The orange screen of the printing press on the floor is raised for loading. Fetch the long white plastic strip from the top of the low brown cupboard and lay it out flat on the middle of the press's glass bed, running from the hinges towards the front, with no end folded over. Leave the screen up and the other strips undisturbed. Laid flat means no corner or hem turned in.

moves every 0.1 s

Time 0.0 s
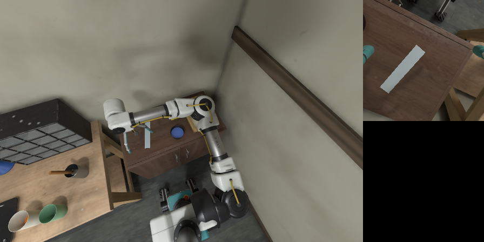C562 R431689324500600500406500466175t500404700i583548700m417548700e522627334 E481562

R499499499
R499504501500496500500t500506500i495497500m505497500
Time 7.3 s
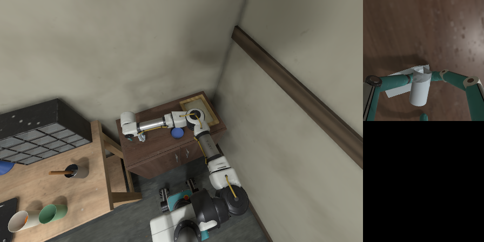C562 R426736339500600500463500407048t500493700i506504700m434539700e517658336 E481562

R500457497
R500450496500499500500
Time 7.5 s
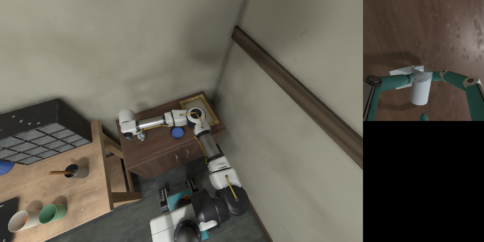C562 R426729339500600500463500407048t500493700i506504700m434539700e518655336 E481562

R502446492500496500500e503471500
R503445487500492500500e503470499
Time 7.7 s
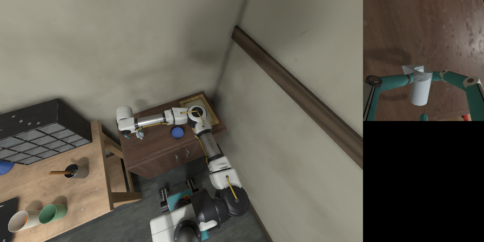C562 R426721338500600500465500406048t500493700i506504700m434539700e518650336 E481562

R506446481500489500500e504470499
R508449474500488499500
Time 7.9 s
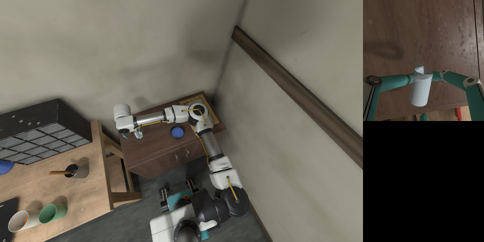C562 R427713335499600500471500404048t500493700i506504700m434539700e519645336 E481562

R509455471500488499500
R509461471500489499500
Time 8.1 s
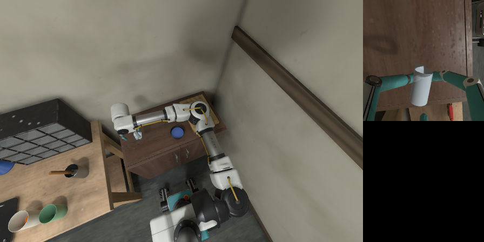C562 R429706331500600500477500403048t500493700i506504700m434539700e520641336 E481562

R507472477500492500500
R505483485
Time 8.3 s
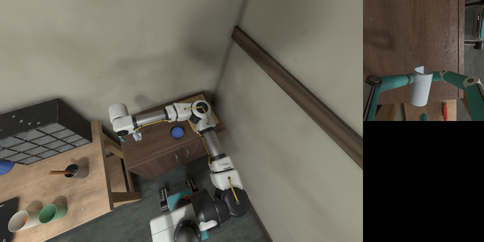C562 R430701327500600501482500402048t500493700i506504700m434539700e521639336 E481562

hold
R500497497
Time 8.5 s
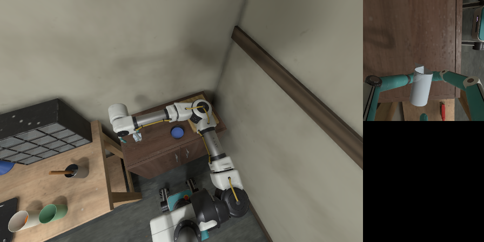C562 R430700326499600500482500402048t500493700i506504700m434539700e521638336 E481562

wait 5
R499500498
hold
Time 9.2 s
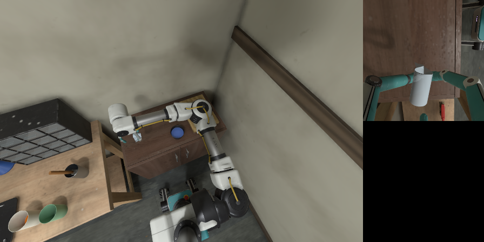C562 R430700326500600500483500402048t500493700i506504700m434539700e521638336 E481562

hold
hold
R499499499
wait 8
E504500
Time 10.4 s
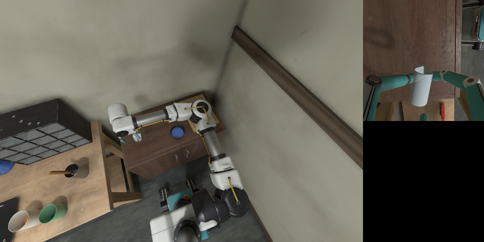C562 R430700326500600500483500402048t500493700i506504700m434539700e521638336 E481562

E517499
E537498
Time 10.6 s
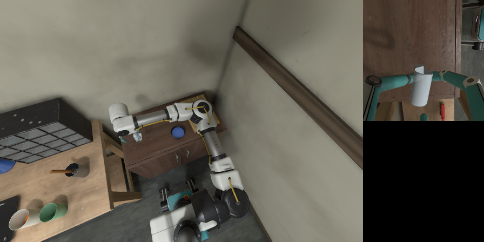C562 R432700328500600500481500402048t500493700i506504700m434539700e523638336 E482562

E561496
E586495
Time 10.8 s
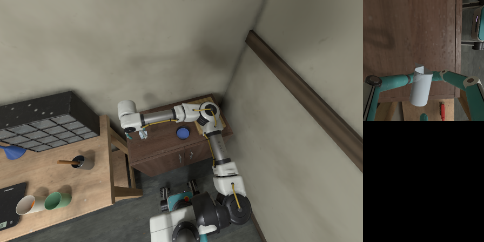C562 R442700334500600500470500405048t500493700i506504700m434539700e534638333 E489561

E609493
E629492
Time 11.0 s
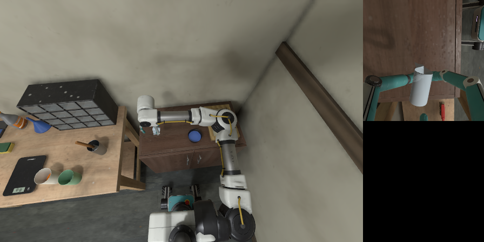C561 R465701344500600500451500413048t500493700i506504700m434539700e554638323 E501561

E647491
E662490
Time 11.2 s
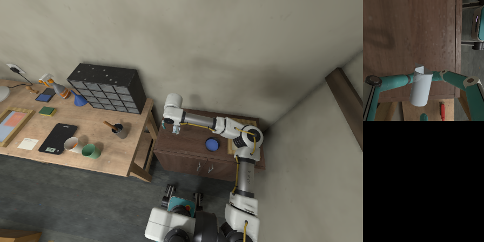C560 R499701350500600500427500432048t500493700i506504700m434539700e578639303 E518559

E673489
E680489
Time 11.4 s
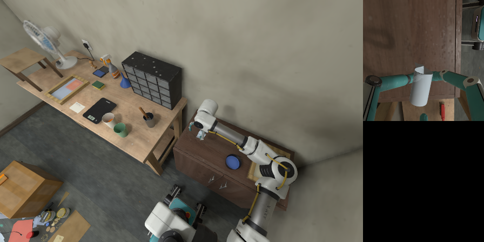C558 R541701343500600500407500462048t500493700i506504700m434539700e598639271 E539558

E684489
E683489
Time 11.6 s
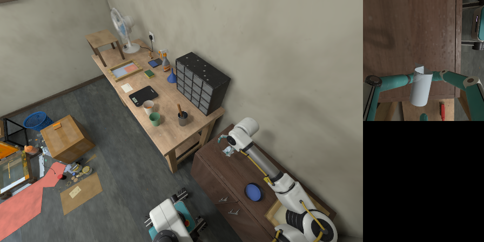C557 R580702319500600500400500501048t500493700i506504700m434539700e605639231 E562557

E679489
E670489
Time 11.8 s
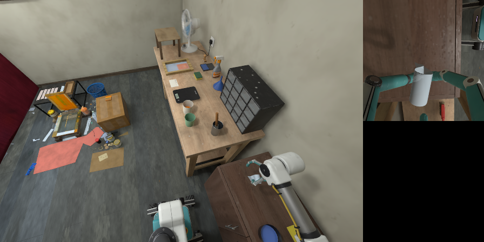C555 R607702281500600500408500539048t500493700i506504700m434539700e596640191 E584555

E658490
E642491
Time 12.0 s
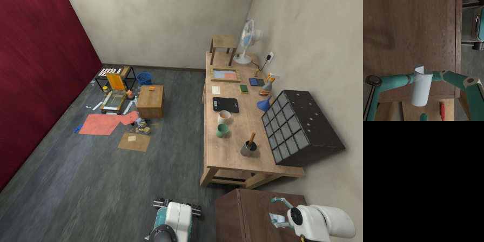C554 R617703241500600500427500569048t500493700i506504700m434539700e575640160 E605554

E623492
E602494
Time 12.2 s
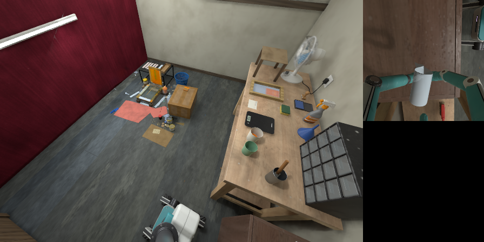C553 R615703208500600500450500587048t500493700i506504700m434539700e552641142 E621553

E578495
E553497
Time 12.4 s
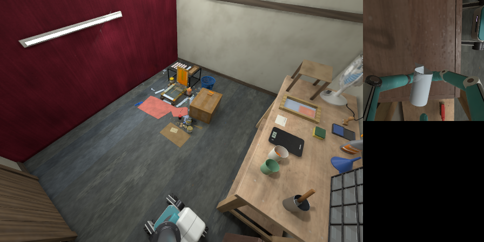C552 R608703186500600500468500595048t500493700i506504700m434539700e533641133 E632552

hold
hold
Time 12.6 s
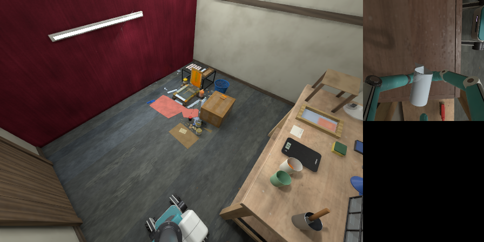C552 R604703177500600500476500597048t500493700i506504700m434539700e525641131 E637552

hold
hold
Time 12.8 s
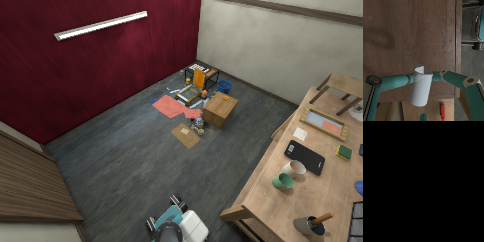C552 R603703176500600500477500597048t500493700i506504700m434539700e523641131 E638552

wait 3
E497500
E485501
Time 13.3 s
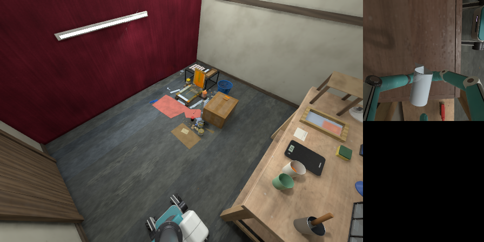C552 R603703176500600500477500597048t500493700i506504700m434539700e523641131 E638552

E464502
E439504
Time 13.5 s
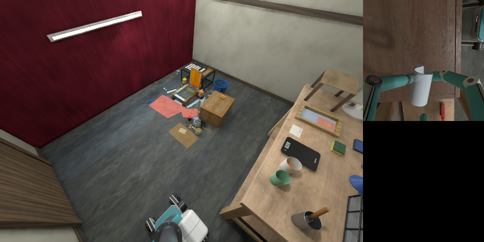C552 R606703181500600500472500596048t500493700i506504700m434539700e529641132 E635552

E413506
E389508
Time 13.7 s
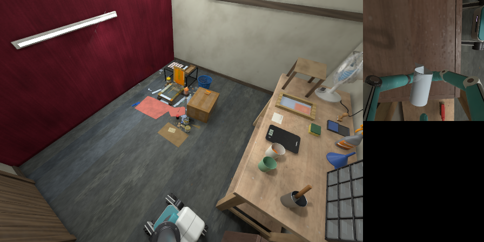C553 R613703199500600500457500590048t500493700i506504700m434539700e544641138 E626553

E368510
E350511
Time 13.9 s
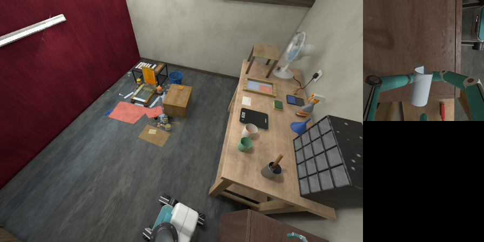C554 R617703230500600500435500576048t500493700i506504700m434539700e568640153 E610554

E336512
E326513
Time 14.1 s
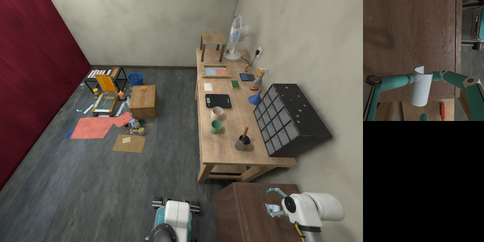C555 R612702269500600500413500549048t500493700i506504700m434539700e591640180 E591555

E321513
E321513
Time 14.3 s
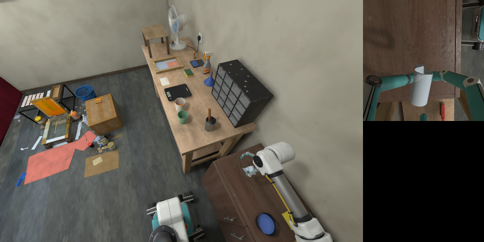C557 R590702309500600500401500513048t500493700i506504700m434539700e604639218 E569557

E326513
E336512
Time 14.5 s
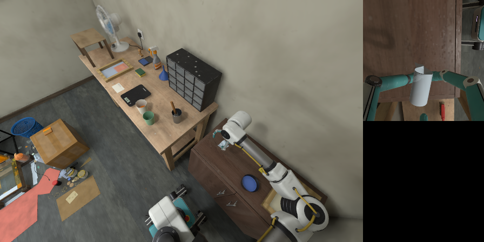C559 R555701337500600500403500475048t500493700i506504700m434539700e602639258 E547559

E350511
E367509
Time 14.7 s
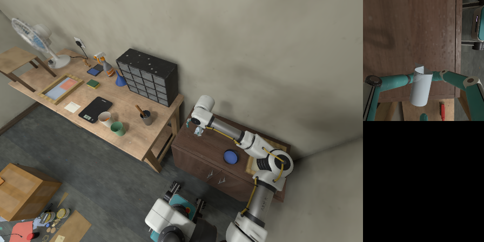C560 R517701349500600500417500444048t500493700i506504700m434539700e588638291 E527560

E389508
E414506
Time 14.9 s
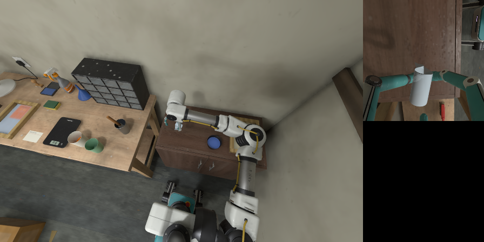C561 R487701350500600500435500424048t500493700i506504700m434539700e570638312 E512561

E441505
hold
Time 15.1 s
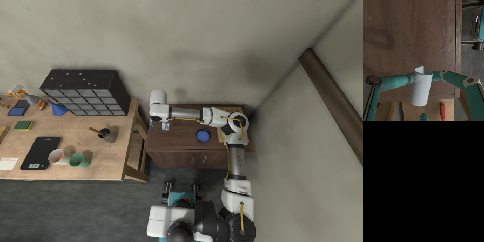C562 R469700346500600500447500415048t500493700i506504700m434539700e557638322 E503562

hold
hold
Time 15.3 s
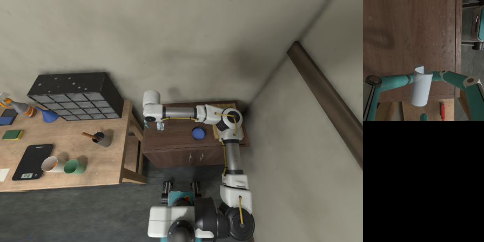C562 R464700345500600500451500413048t500493700i506504700m434539700e553638324 E500562

hold
hold
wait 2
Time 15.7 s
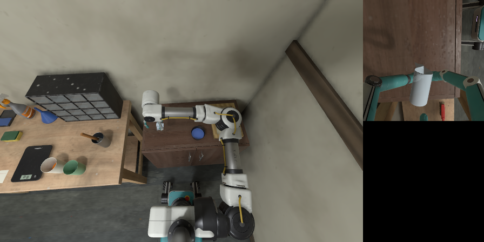C562 R463700344500600500452500412048t500493700i506504700m434539700e553638324 E500562

B499500500
B492503502
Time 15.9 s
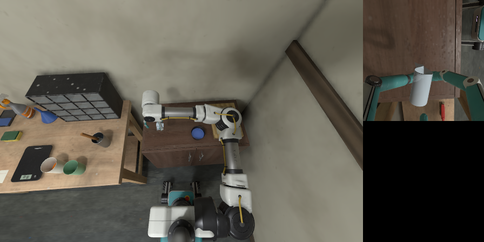C562 R463700344500600500452500412048t500493700i506504700m434539700e553638324 E500562

B481506505
B469510507
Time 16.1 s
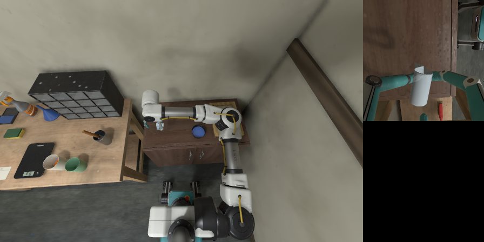C562 R463700344499600500452500412048t500493700i506504700m434539700e552638325 E500562

B459513510
B450516512
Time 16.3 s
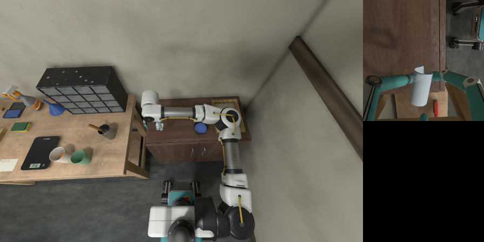C562 R462700344500600500452500412048t500493700i506504700m434539700e552638326 E500562

B444518514
B439519515
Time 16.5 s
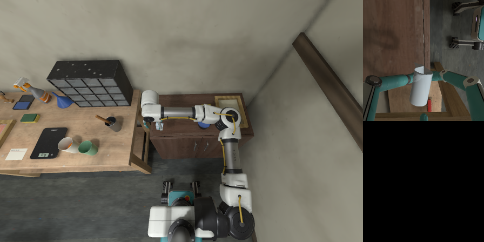C562 R462700344500600500452500412048t500493700i506504700m434539700e553638327 E500562

B437519515
B438519515
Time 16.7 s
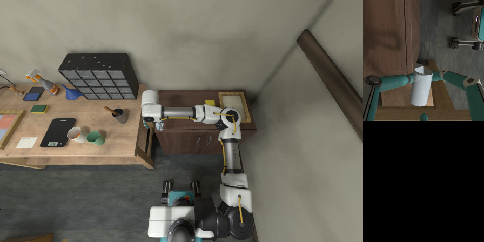C562 R463700344500600500452500412048t500493700i506504700m434539700e554638328 E500562

B442518514
B447516513
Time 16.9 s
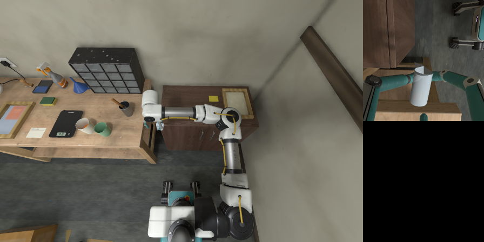C562 R464700345500600500452500412048t500493700i506504700m434539700e555638327 E500562

B455514511
B464511509
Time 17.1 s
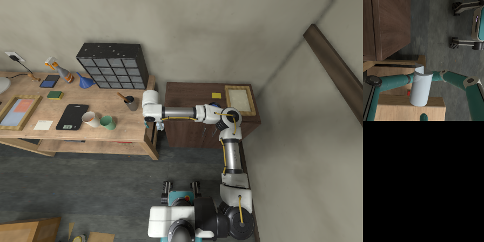C562 R464700345500600501452500412048t500493700i506504700m434539700e555638327 E500562

B475508506
B487504503
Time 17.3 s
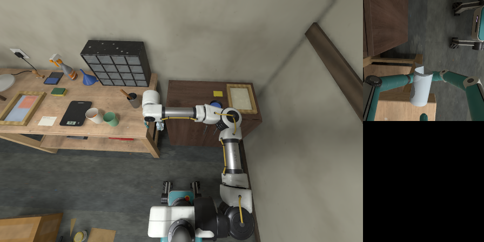C562 R464700345500600501452500412048t500493700i506504700m434539700e554638326 E500562

B494503503
B491506509
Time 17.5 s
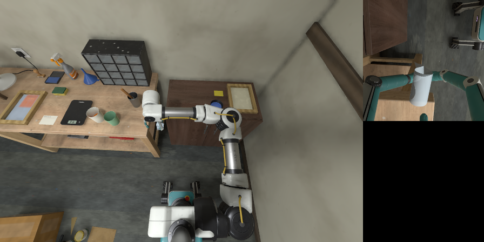C562 R464700344500600500452500412048t500493700i506504700m434539700e553638324 E500562

B481513518
B470519527
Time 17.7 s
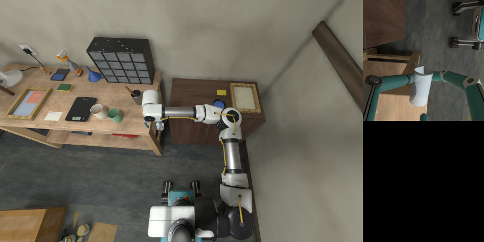C562 R462700344499600500452499412048t500493700i506504700m434539700e552638325 E500562

B460525535
B453529541
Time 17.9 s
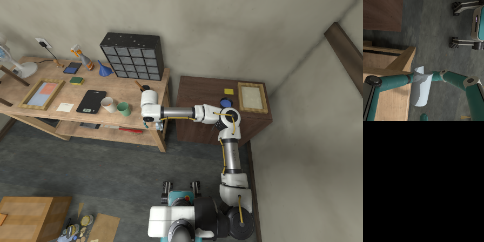C562 R461700344499600500452500412048t500493700i506504700m434539700e553638326 E500562

B448531546
B444531549
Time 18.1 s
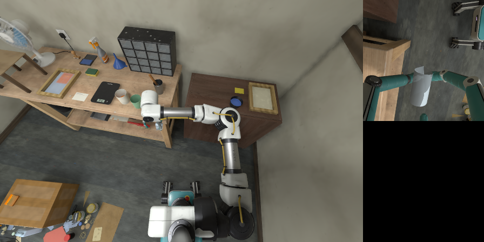C562 R462700344500600500452500412048t500493700i506504700m434539700e555638326 E500562

B442532550
B444532549
